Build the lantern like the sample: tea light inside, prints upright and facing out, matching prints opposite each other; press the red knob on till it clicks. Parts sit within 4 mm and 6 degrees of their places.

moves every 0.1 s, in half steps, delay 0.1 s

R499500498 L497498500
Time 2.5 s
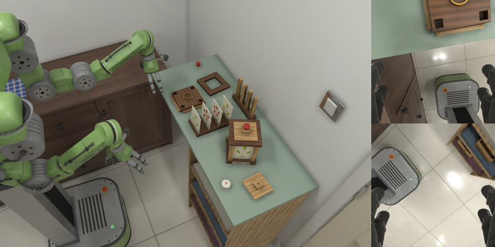C553 R443766398506599511596497473126t518426647i518574647m482574647r482426647e373738368 L465767515513599499521497402126t518574647i518426647m482426647r482574647e391728484

L495500506502500499500
L490504520503500498500
R497498500 L485510539510498493500
L480516556518498484500
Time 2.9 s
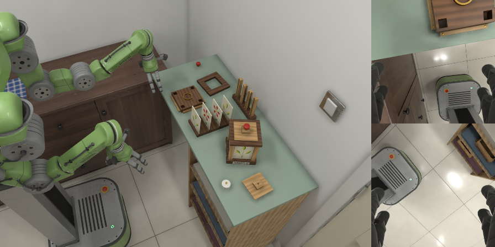C553 R443766397506599510596497473126t518426647i518574647m482574647r482426647e373738368 L464767518514599501521498402126t518574647i518426647m482426647r482574647e390729484

L474518565524496479500
L473520566526494475500
L473520566526494475500
L474522568527492476500
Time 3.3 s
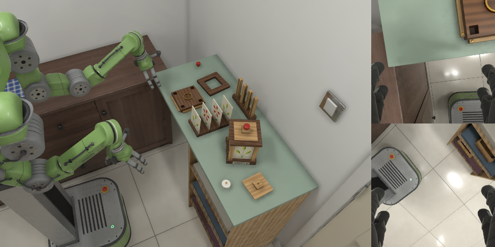C553 R443766398506599510596497473126t518426647i518574647m482574647r482426647e373737368 L460771531528594517525510404126t518574647i518426647m482426647r482574647e382738484

L474520568526492478500
L476520567524492479500
L478516557519492483500
L484512542511496489500
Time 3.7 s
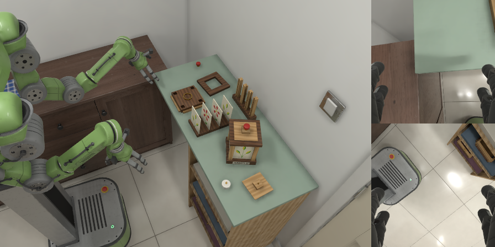C553 R443766398506599510596497473126t518426647i518574647m482574647r482426647e373738368 L455775546540585534533522408126t518574647i518426647m482426647r482574647e373747481

L491506525
hold
L498500501
hold
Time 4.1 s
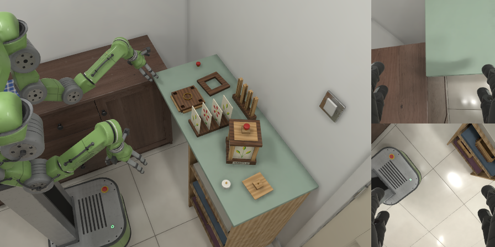C553 R443766398506599510596497473126t518426647i518574647m482574647r482426647e373738368 L454776551543582537534523409126t518574647i518426647m482426647r482574647e370749481

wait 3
L498496497
hold
L498498497
hold
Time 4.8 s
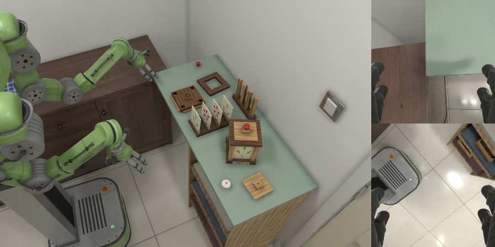C553 R443766398506599510596497473126t518426647i518574647m482574647r482426647e373738368 L454776551543582537534523409126t518574647i518426647m482426647r482574647e370749481

hold
R499498498 L497496500
R499488498e500490500 L497488500e501496502
R499474498e500476500 L499472498e504482502
R499456498e500460500 L499456498e504468502
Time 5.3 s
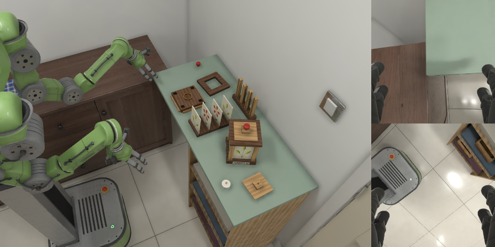C553 R443765398506599510596497473126t518426647i518574647m482574647r482426647e373737368 L454775551543582537534523409126t518574647i518426647m482426647r482574647e370749481

R497454500e500456500 L499452498e504458502
R497456500e500458500 L497454500e501458502
R499460498e500460500 L499458498e501458502
R499458498e500460500 L499458498e500460500
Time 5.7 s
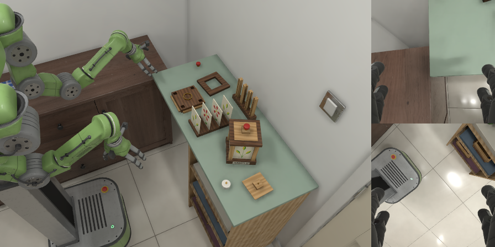C553 R443756398506599510596497473126t518426647i518574647m482574647r482426647e373728368 L454765551543582537534523409126t518574647i518426647m482426647r482574647e371741481

R499458498e500460500 L499458498e500460500
R499460498e500462500 L499458498e500460500
R499466498e500466500 L499466498e500462500
R497480500e500478500 L499480498e499470498
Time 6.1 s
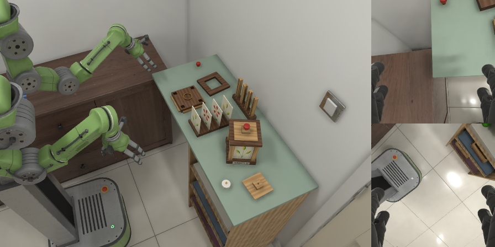C553 R443747398506599510596497473126t518426647i518574647m482574647r482426647e373720368 L454757551543582537534523409126t518574647i518426647m482426647r482574647e371733481

hold
hold
hold
hold
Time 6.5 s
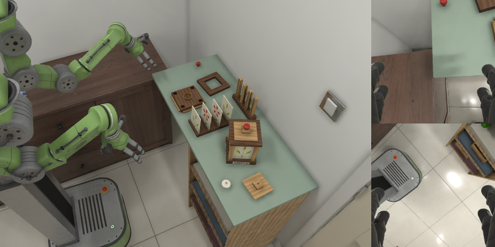C553 R443746398506599510596497473126t518426647i518574647m482574647r482426647e373717368 L454756551543582537534523409126t518574647i518426647m482426647r482574647e370729481

hold
B503499501
B510497503
B520495507
B529492510
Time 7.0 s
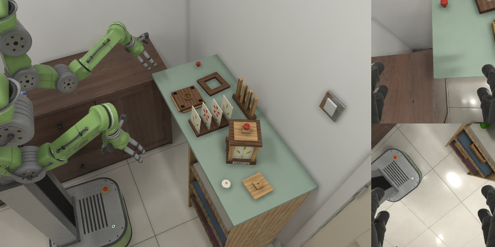C553 R444745398507599510596496473126t518426647i518574647m482574647r482426647e375717368 L455755551543582538535523409126t518574647i518426647m482426647r482574647e372729481

B538490513
B545487515
B551486517
B555485519
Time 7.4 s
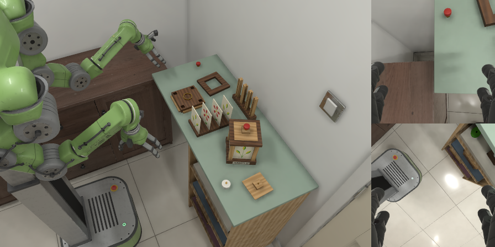C553 R462746403506599511597496477126t518426647i518574647m482574647r482426647e391717371 L467756557541582539538523411126t518574647i518426647m482426647r482574647e384729483

B558485520
B559485521
B558485520
B556485519
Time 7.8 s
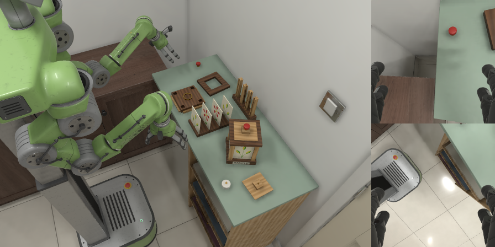C553 R487746412505599511598497482126t518426647i518574647m482574647r482426647e418717375 L483756565539582542543523413126t518574647i518426647m482426647r482574647e404729487

B553486518
B548487516
B541489514
B532491511
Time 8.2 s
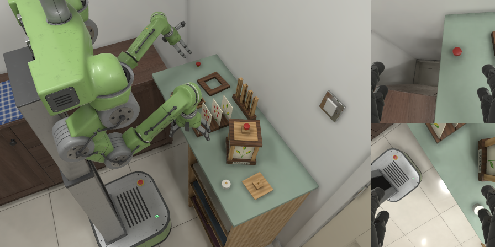C553 R509746421504599511599497487126t518426647i518574647m482574647r482426647e442717381 L498756574537582543548523415126t518574647i518426647m482426647r482574647e423729492

B524493509
B514496505
hold
hold
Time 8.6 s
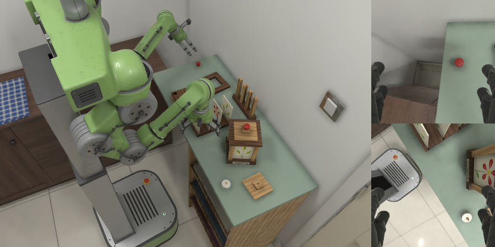C553 R518746425504599511599497490126t518426647i518574647m482574647r482426647e453717384 L503756578536582544549523416126t518574647i518426647m482426647r482574647e432729495

hold
hold
hold
hold
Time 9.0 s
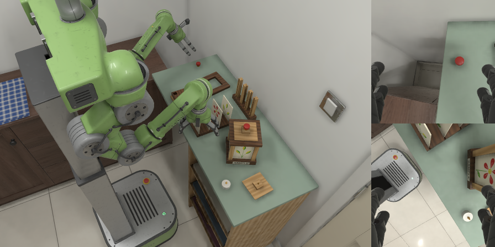C553 R517746425505599511599496489126t518426647i518574647m482574647r482426647e454717384 L502756578536582544549523416126t518574647i518426647m482426647r482574647e432729495

hold
hold
hold
R507496510502502499500t500501500i500499500m500499500r500501500
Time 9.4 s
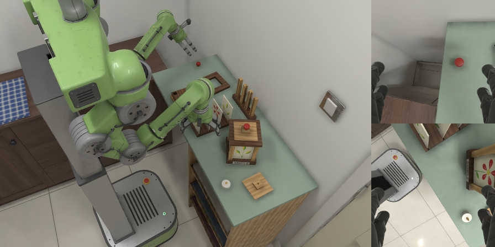C553 R518746425504599511599497489126t518426647i518574647m482574647r482426647e454717384 L503756578536582544549523416126t518574647i518426647m482426647r482574647e432729495

R521494521503506500500t500507500i500494500m500494500r500506500
R536492530506510501500t500512500i500488500m500488500r500512500
R543490533508514501500t500511500i500489500m500489500r500511500
R550484532510516500500t500509499i500489499m500489499r500511499 L502500499
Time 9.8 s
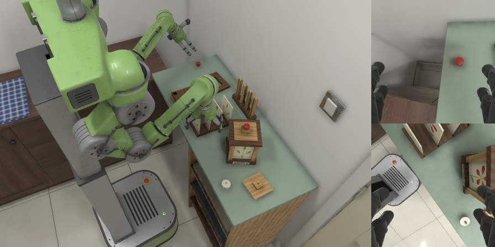C553 R523745430505599514599497484113t518435647i518565647m482565647r482435647e459718387 L502756578536582544549523416126t518574647i518426647m482426647r482574647e432729495

R552480525512518499500t500506500i500489500m500489500r500511500
R557474515512520499500t500505500i500489500m500489500r500511500
R560470502512520499500t500505500i500488500m500488500r500512500
R564464491510516497500t500507500i500489500m500489500r500511500
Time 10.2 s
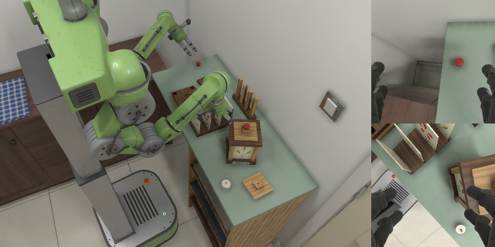C553 R534741435507598520596499471092t518444647i518552647m482552647r482448647e469719393 L503756578536582544549523416126t518574647i518426647m482426647r482574647e432729495

R567464482508512497500t500508500i500489500m500489500r500511500
R567466466505508496500t500509500i500495500m500495500r500505500
R567472453t500509500i500495500m500495500r500505500
R561486435t500509500i500496500m500496500r500504500
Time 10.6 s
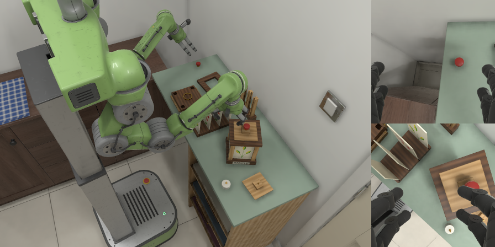C553 R549734431509597524593500464071t518454647i518541647m482541647r482459647e479714395 L503756578536582544549523416126t518574647i518426647m482426647r482574647e432729495

R551502423t500504500i500499500m500499500r500501500
R535524415500500500500t500509499i500482497m500482497r500518497
R522542410t500502500i500498500m500498500r500502500
R506558412t500509499i500489498m500489498r500511498e486526478
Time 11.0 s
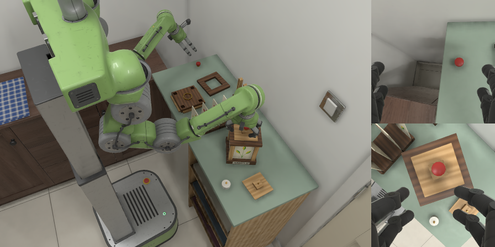C553 R559736415509596525593501464053t518463646i518532646m482532646r482468646e485712393 L503756578536582544549523416126t518574647i518426647m482426647r482574647e432729495

R493568419t500499500i500507501m500507501r500493501e471524482
R484576429t500499500
R477580437
R471586449
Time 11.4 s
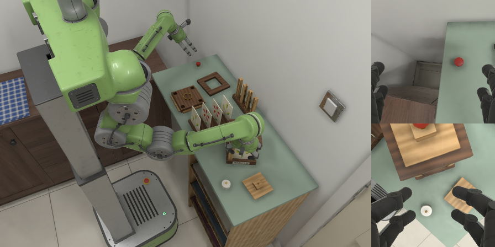C553 R557751399509596525593500464055t518464646i518535647m482535647r482465646e481718389 L502756578536582544549523416126t518574647i518426647m482426647r482574647e432729495

R465590461
R461590472
R458586482
R467566490
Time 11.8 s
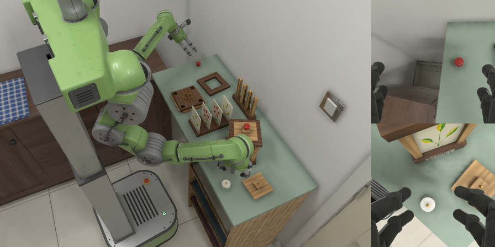C553 R551769392509596525593500464057t518463646i518537647m482537647r482463647e472727388 L503756578536582544549523416126t518574647i518426647m482426647r482574647e432729495

R476546495
R489522499
R494508499
hold
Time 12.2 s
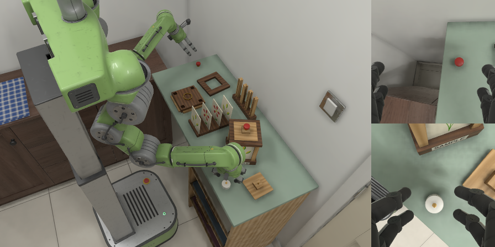C553 R547778391509597524593500464057t518463646i518537647m482537647r482463647e466731389 L502756578536582544549523416126t518574647i518426647m482426647r482574647e432729495

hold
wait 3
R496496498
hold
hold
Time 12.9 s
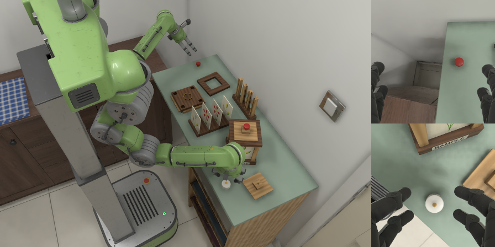C553 R546777391509597524593500464057t518463646i518537647m482537647r482463647e466731389 L503756578536582544549523416126t518574647i518426647m482426647r482574647e432729495

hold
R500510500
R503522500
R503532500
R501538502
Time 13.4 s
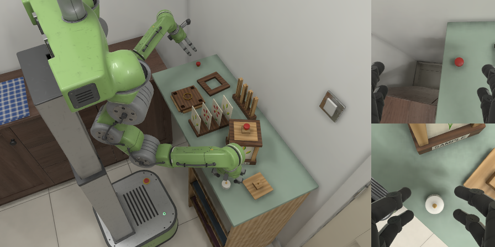C553 R547779391509597524593500464057t518463646i518537647m482537647r482463647e466731389 L503756578536582544549523416126t518574647i518426647m482426647r482574647e432729495

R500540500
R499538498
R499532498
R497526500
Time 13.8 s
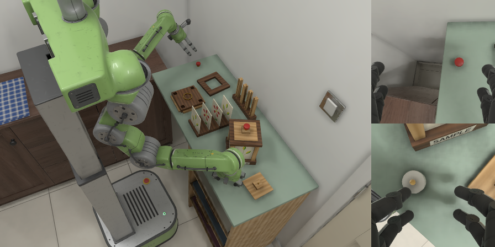C553 R547788391509597524593500464057t518463646i518537647m482537647r482463647e466734389 L503756578536582544549523416126t518574647i518426647m482426647r482574647e432729495

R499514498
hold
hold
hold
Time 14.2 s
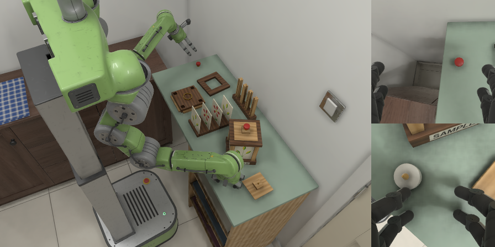C553 R547791391509597524593500464057t518463646i518537647m482537647r482463647e465734389 L503756578536582544549523416126t518574647i518426647m482426647r482574647e432729495

R497486500
R497470500
R499454498
R499446498
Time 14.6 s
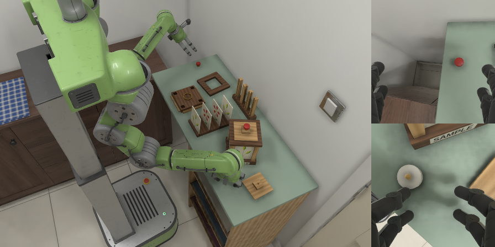C553 R547787391510597524593500464057t518463646i518537647m482537647r482463647e465734389 L503756578536582544549523416126t518574647i518426647m482426647r482574647e432729495

R499450498
R498462501
R500480500
hold
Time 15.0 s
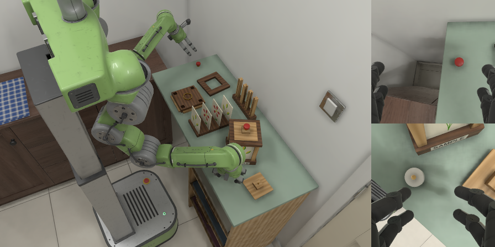C553 R547778391510597524593500464057t518463646i518537647m482537647r482463647e466732389 L503756578536582544549523416126t518574647i518426647m482426647r482574647e432729495

R499498498
hold
R497498500500498500500t500501500i500499500m500499500r500501500
R497490500497490500500
R498480501496480501500
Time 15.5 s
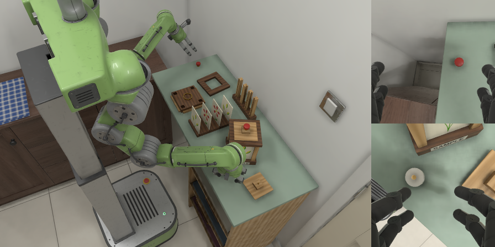C553 R547778391509597524593500464057t518463646i518537647m482537647r482463647e467731389 L503756578536582544549523416126t518574647i518426647m482426647r482574647e432729495

R498474504494470502500
R496476508492466503500
R493486513491464502500
R492496519493464500500
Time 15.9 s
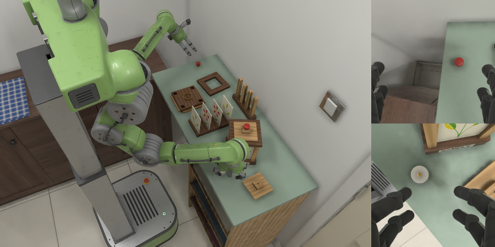C553 R547774392504598521598500482056t518464646i518536647m482536647r482464647e469728389 L503756578536582544549523416126t518574647i518426647m482426647r482574647e432729495

R490504520492464499500
R492508519492464499500
R492514519492464499500
R492516516492464499500e500492503
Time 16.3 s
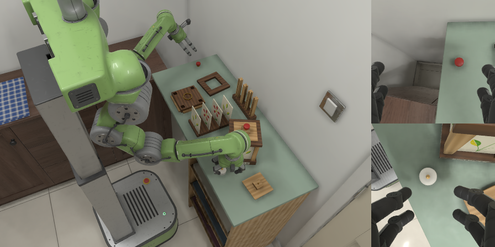C553 R545774396499599515600499508056t518464646i518536647m482536647r482464647e470727389 L503756578536582544549523416126t518574647i518426647m482426647r482574647e432729495

R493522513492464499500
R493524510493468498500
R495534506496478498500
R497540502
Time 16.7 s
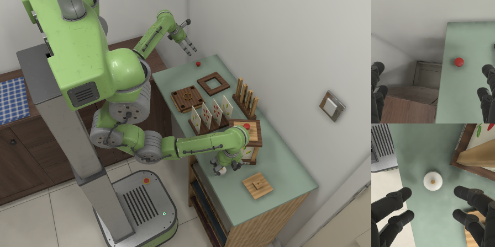C553 R544779399497600509594500533056t518464646i518536647m482536647r482464647e469726390 L503756578536582544549523416126t518574647i518426647m482426647r482574647e432728495

R498546501
R499544498
R499540498
R499532498
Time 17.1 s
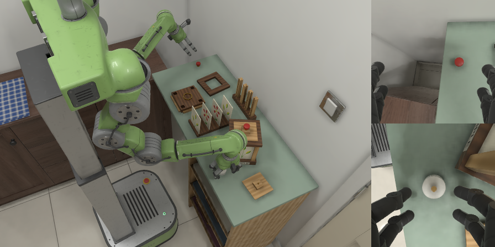C553 R544788399497600508593500537056t518464646i518536647m482536647r482464647e469729390 L503756578536582544549523416126t518574647i518426647m482426647r482574647e432729495

R497518500
hold
R499500498
hold
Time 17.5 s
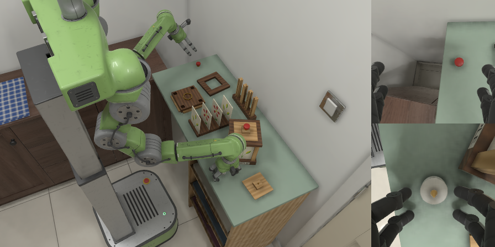C553 R544792399497600508593500537056t518464646i518536647m482536647r482464647e469731390 L503756578536582544549523416126t518574647i518426647m482426647r482574647e432729495

hold
Re503508500
Re503522500 Le502504503
hold
hold
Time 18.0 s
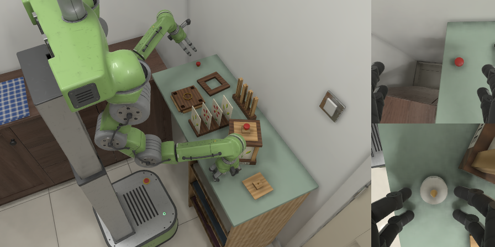C553 R544792399497600508593500537056t518464646i518536647m482536647r482464647e469733390 L503756578536582544549523416126t518574647i518426647m482426647r482574647e432729495

hold
hold
R498502501t500503500i500497500m500497500r500503500
R501504502t500508500i500492500m500492500r500508500
R501502502t500512500i500488500m500488500r500512500
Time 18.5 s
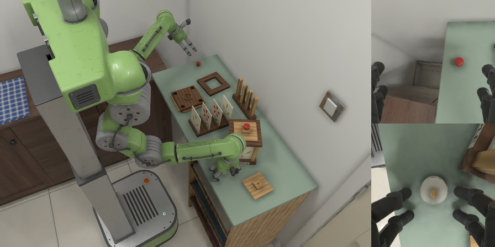C553 R544792399497600508593500537055t518464646i518536647m482536647r482464647e469734390 L503756578536582544549523416126t518574647i518426647m482426647r482574647e432729495

Rt500501500i500498500m500498500r500502500
Rt500505499i500492498m500492498r500508498
Rt500504500i500496500m500496500r500504500
Rt500504499i500495499m500495499r500505499
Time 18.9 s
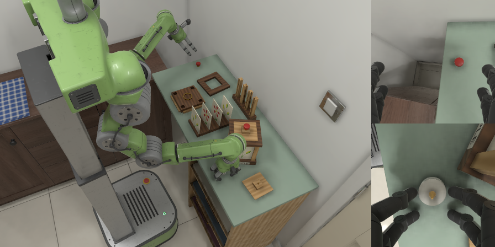C553 R544793400497600508593500537040t518471646i518528646m482528646r482472646e469734390 L503756578536582544549523416126t518574647i518426647m482426647r482574647e432729495

Rt500505499i500493499m500493499r500507499
hold
Rt500505499i500492498m500494499r500506499
Rt500506499i500492498m500496499r500504499
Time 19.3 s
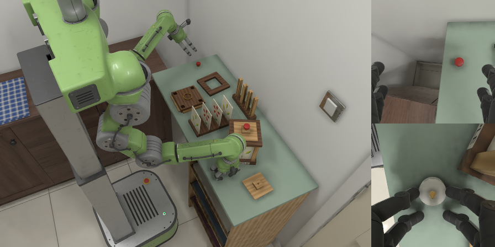C553 R544793400497600508593500537032t518475646i518524646m482520645r482480645e469734390 L503756578536582544549523416126t518574647i518426647m482426647r482574647e432729495

Ri500491498m500497499r500503499
Rt500506499
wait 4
R497498500
R494486499
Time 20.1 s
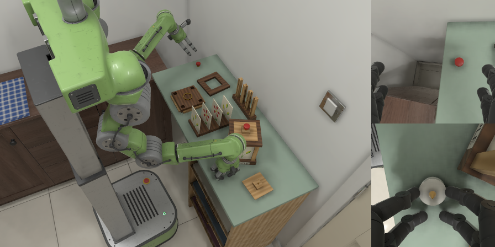C553 R544793400497600508593500537032t518476646i518524646m482516644r482484644e469734390 L503756578536582544549523416126t518574647i518426647m482426647r482574647e432729495

R492472499
R482462499499498498500
R467460500
R455460507500496500500
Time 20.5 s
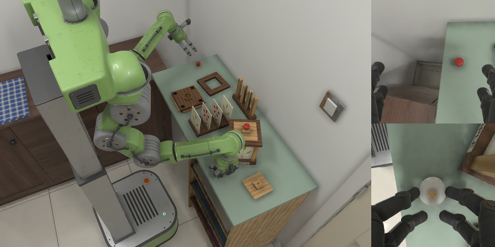C553 R542787400498600508593499537032t518476646i518524646m482516644r482484644e467733390 L503756578536582544549523416126t518574647i518426647m482426647r482574647e432729495

R449460516501494502500
R450458531501492502500
R453454544500490500500
R457452559498488501500
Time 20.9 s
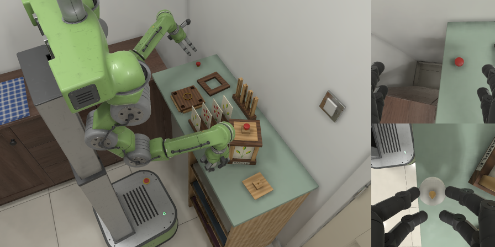C553 R532778404497600508591499541032t518476646i518524646m482516644r482484644e459730389 L502756578536582544549523416126t518574647i518426647m482426647r482574647e432729495

R461450568500486503500
R497502500501500502500
hold
hold
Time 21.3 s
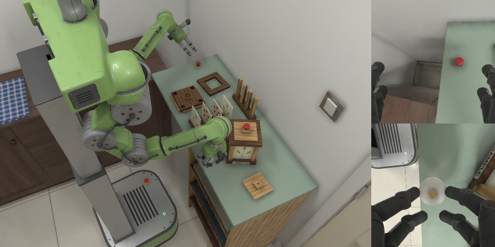C553 R530776407498600508591498543032t518476646i518524646m482516644r482484644e457729388 L502756578536582544549523416126t518574647i518426647m482426647r482574647e432729495

hold
L498498501
R499498498
hold
hold
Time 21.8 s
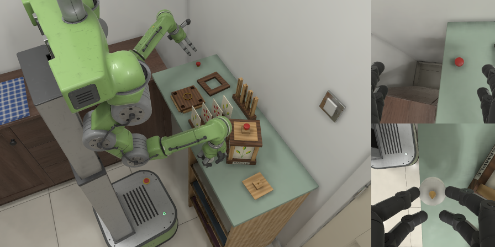C553 R530776407498600508590499543032t518476646i518524646m482516644r482484644e457729388 L502756578536582544549523416126t518574647i518426647m482426647r482574647e432729495

hold
R503498500 L499498498 B498500500
R508498504 B496500500
R510498507 B493500500
R513498507 B490500500
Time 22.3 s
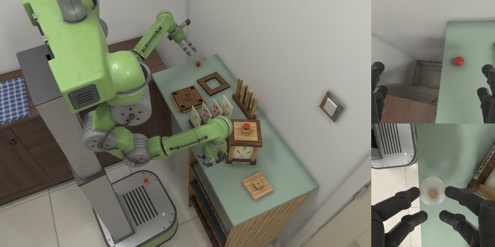C553 R531776407498600508591499543032t518476646i518524646m482516644r482484644e458729388 L502756578536582544549523416126t518574647i518426647m482426647r482574647e431729495

R517498509 B487500500
R521498511 B486500500
R525500513 B485500500
R527500515 B485500500
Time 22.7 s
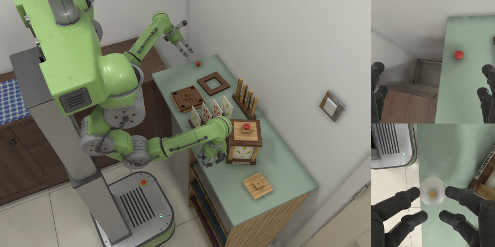C553 R530776407498600508591499542032t518476646i518524646m482516644r482484644e458729387 L497756575536582544549523416126t518574647i518426647m482426647r482574647e427729492

R527500515 B484500500
R525500513 B485500500
R524498512 B486500500
R521498511 B487500500
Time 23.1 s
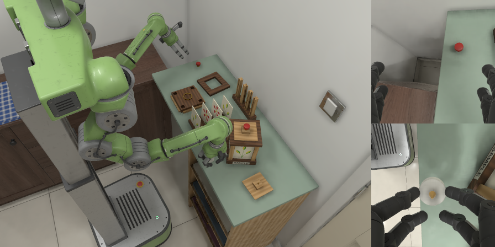C553 R531776407497600508591499542032t518476646i518524646m482516644r482484644e458730385 L492756572536582544549523416126t518574647i518426647m482426647r482574647e422729489

R517498509 B489500500
R513498507 B491500500
R509500505 B494500500
hold
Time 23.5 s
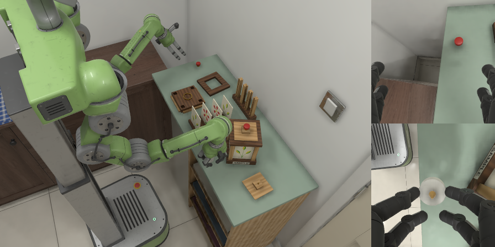C553 R530776407498600508591499543032t518476646i518524646m482516644r482484644e459729384 L488756570536582544549523416126t518574647i518426647m482426647r482574647e418729487

hold
hold
hold
hold
